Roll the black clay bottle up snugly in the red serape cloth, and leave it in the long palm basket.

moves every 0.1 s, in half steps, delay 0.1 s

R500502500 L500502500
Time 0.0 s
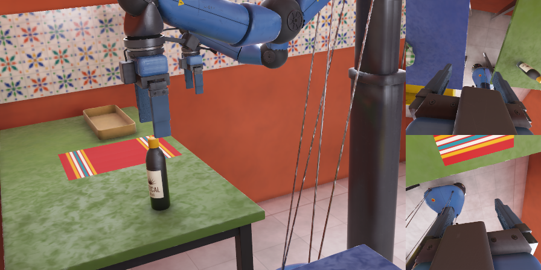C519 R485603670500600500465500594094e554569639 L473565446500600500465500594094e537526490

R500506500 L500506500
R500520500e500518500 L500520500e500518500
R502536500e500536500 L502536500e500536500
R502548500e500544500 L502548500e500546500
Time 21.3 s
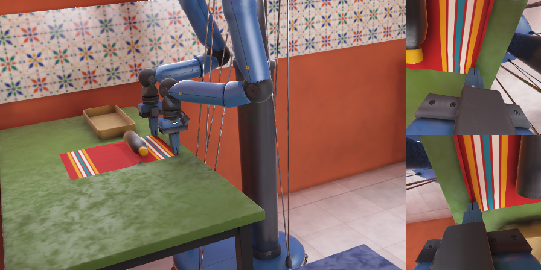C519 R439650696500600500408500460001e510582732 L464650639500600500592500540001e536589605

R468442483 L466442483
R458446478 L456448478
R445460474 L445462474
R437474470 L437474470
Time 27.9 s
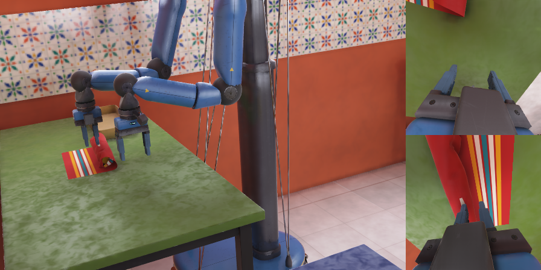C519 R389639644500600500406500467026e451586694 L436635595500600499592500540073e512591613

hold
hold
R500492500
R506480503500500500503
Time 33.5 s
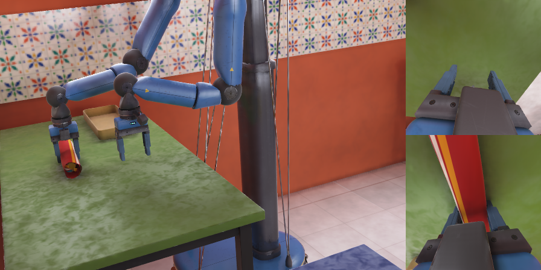C519 R368649637500600500406500466055e432574682 L436635595500600499592500540073e512591613

R500502500500500500490
R500502500500500500490
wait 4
R500490500
R500474502
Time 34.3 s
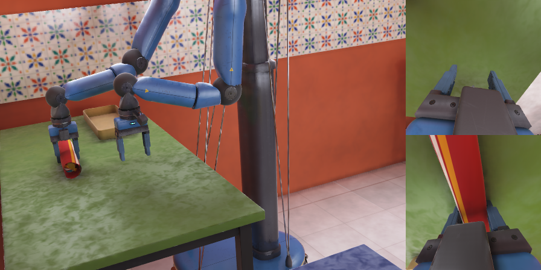C519 R368649637500600501406500466055e431574682 L436635595500600499592500540073e512591613

R499450514
R501428530
R505424552
R505432572
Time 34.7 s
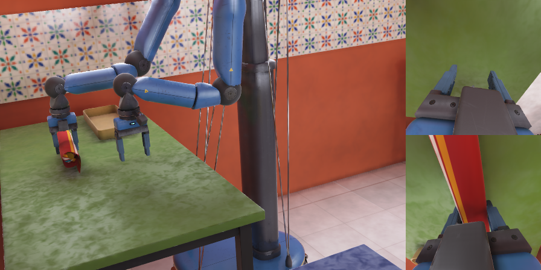C519 R368637641500600500406500466055e435578687 L436635595500600500592500540073e512591613

R505450588
R504470598500498500500
R503488604
R503496604
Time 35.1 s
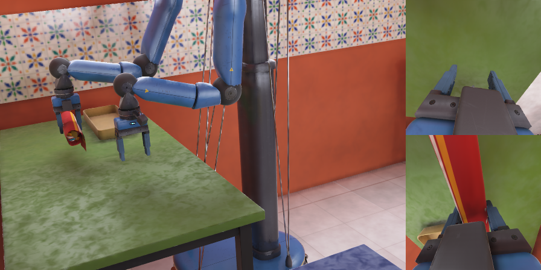C519 R369628661500600500406500465055e441583698 L436635595500600500592500540073e512591613

R505500604502498500500
R505500604
R505500604500498500500
R505500604500498500500
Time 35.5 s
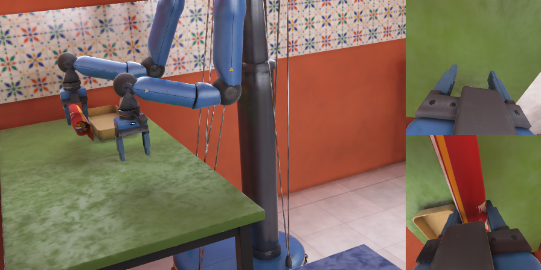C519 R370627684500600500407500464055e446586706 L436635595500600500592500540073e512591613

R505500604502498500500
R505500604502498500500
R505500604
R505500604500498502500
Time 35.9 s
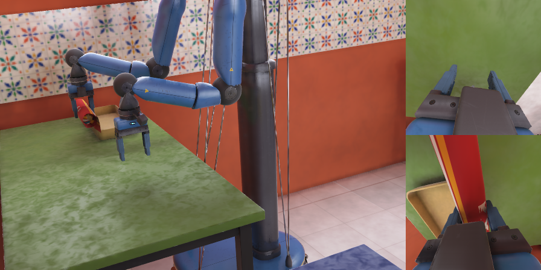C519 R371628705500600500407500463055e448587711 L436635595500600500592500540073e512591613

R505500602
R505500602502498500500
R504500596
R503498584502498500500
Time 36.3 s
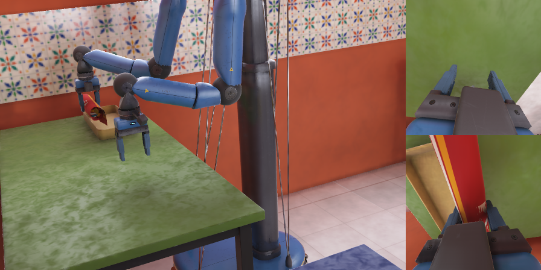C519 R372628730500600500408500461055e449587718 L436635595500600499592500540073e512591613

R502498562
R504500538
R502498516
hold
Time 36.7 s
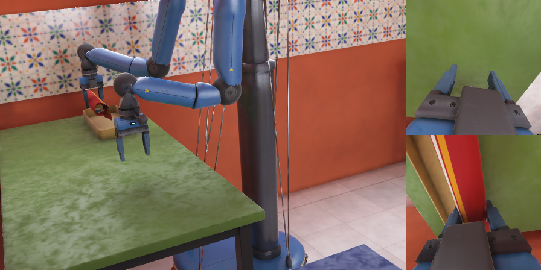C519 R372628742500600500408500460055e448587721 L436635595500600499592500540073e512591613

hold
hold
hold
hold
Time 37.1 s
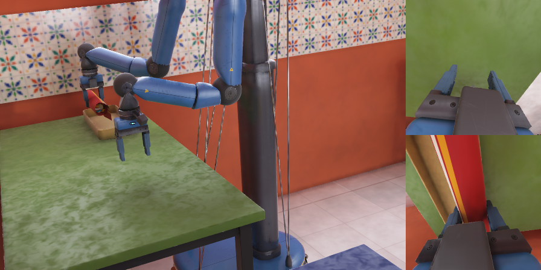C519 R372628742500600500408500460055e448587721 L436635595500600499592500540073e512591613

hold
hold
R502502500
R502510500
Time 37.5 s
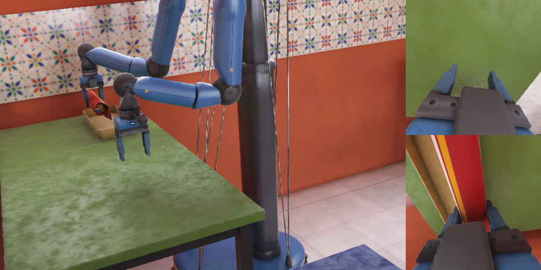C519 R372628742500600500408500460055e448587721 L436635595500600499592500540073e512591613

R504520500
R506536501
R510550503
R517552504
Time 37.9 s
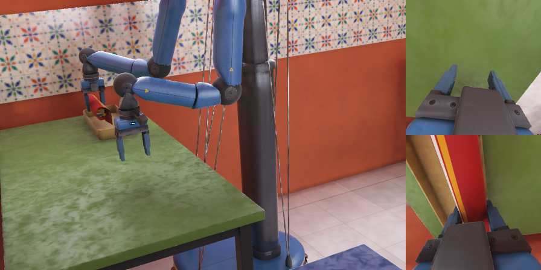C519 R374636742500600500408500460055e450587720 L436635595500600499592500540073e512591613

R521544508
R525536509
R527530511
R528526513
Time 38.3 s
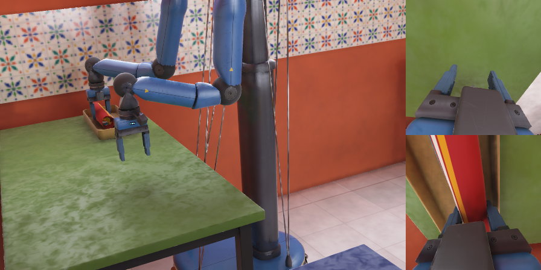C519 R379645745500600500408500460055e455589720 L436635595500600499592500540073e512591613

R527522511500498500500
R523514510
R519506508
R510502503
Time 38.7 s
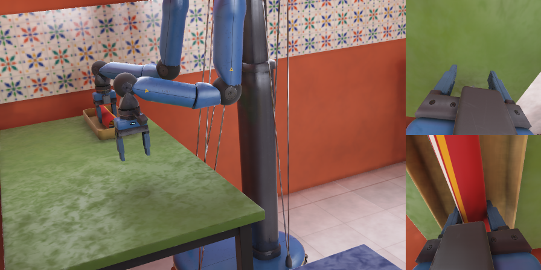C519 R383648747500600500408500460055e458589719 L436635595500600499592500540073e512591613

hold
R502500500
hold
hold
R502502500500500500517
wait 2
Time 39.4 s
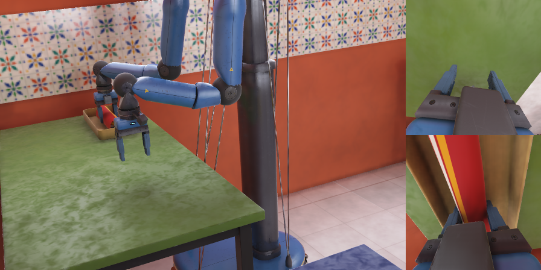C519 R384648747499600500409500460055e459590719 L436635595500600499592500540073e512591613

hold
R500502500
hold
R500500500
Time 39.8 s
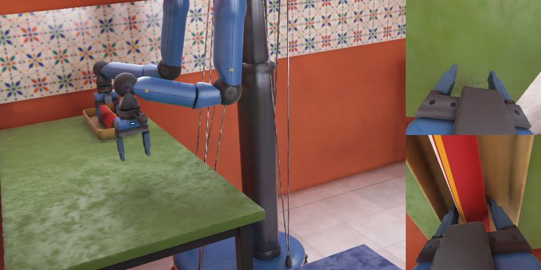C519 R384648747500600500408500460072e459590719 L436635595500600499592500540073e512591613

R500490500
R500476500
R500454500
R504436502
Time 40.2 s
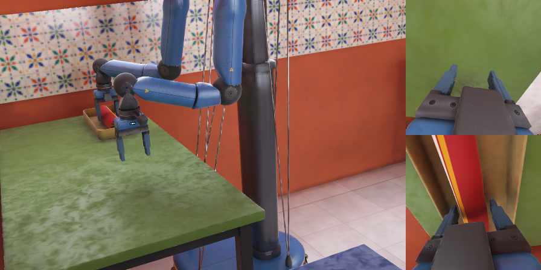C519 R384642747500600500409500460072e459590719 L436635595500600499592500540073e512591613

R517426508503500506500
R530422517505500512500
R547422523510500515500
R555424528512500517500
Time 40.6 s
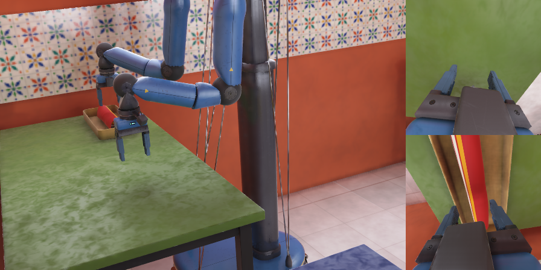C519 R389627749493600503409495460072e463590718 L436635595500600499592500540073e512591613

R555430528510502517500
R547440525510502515500
R534458519507500511500
R521476512505500508500
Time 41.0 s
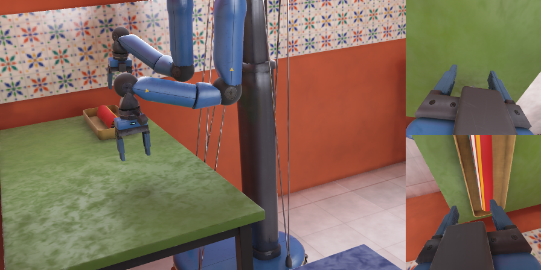C519 R401611755480597511410486459072e474591714 L436635595500600499592500540073e512591613

R509490505
hold
hold
hold
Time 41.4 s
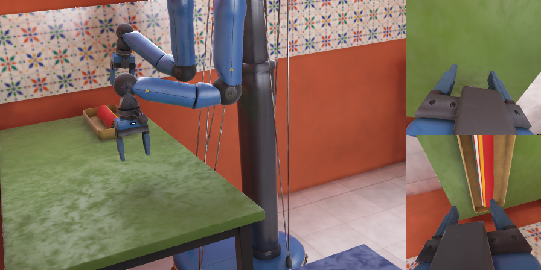C519 R402610756479597512410485459072e475591713 L436635595500600499592500540073e512591613

hold
hold
hold
hold
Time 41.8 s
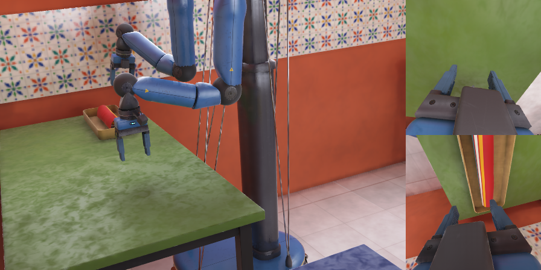C519 R402610756479597512410485459072e475591713 L436635595500600499592500540073e512591613

hold
hold
hold
hold
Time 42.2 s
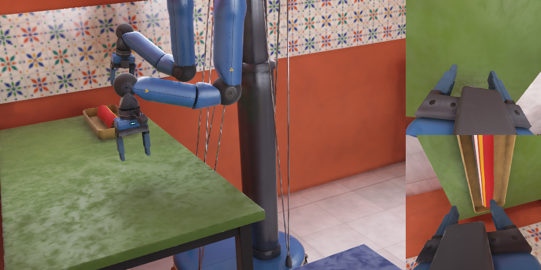C519 R402610756479597512410485459072e475591713 L436635595500600499592500540073e512591613

done
